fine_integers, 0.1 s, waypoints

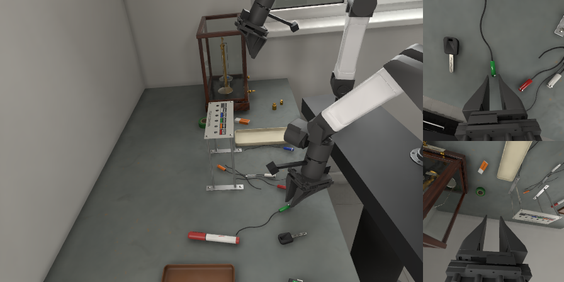R 365 -372 1085, 49 -1 -87, 1 100 0, 27. L 352 36 805, 21 7 -97, 33 -94 1, 20. Camera 554 592 1445, -1 -81 -58, -99 9 -11
36513,-37238,108538,104,26305,-57,2701,35171,3596,80527,-30459,-5215,-3481,2008

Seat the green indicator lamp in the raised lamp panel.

36481,-37146,108516,215,26305,0,2703,35125,3561,79326,-30447,-5300,-3482,2008
